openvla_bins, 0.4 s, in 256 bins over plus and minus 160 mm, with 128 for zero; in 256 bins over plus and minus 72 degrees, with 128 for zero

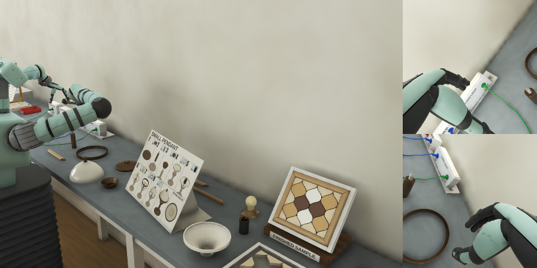R -593 -69 1985, 0 94 34, 30 -32 90, 40, tips 13 15 104, 18 66 105, 3 68 105. L -815 -192 2162, 0 94 35, -83 19 -52, 81, tips 13 10 103, 18 -89 104, 3 -90 105. Base. Camera 845, 0 -94 -35

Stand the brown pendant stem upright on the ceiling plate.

75 136 190 128 103 119 145 127 118 129 128 134 129 128 130 129 128 128 128 128 128 128 255 128 128 128 128 128 128 128 128 128 128 128 128
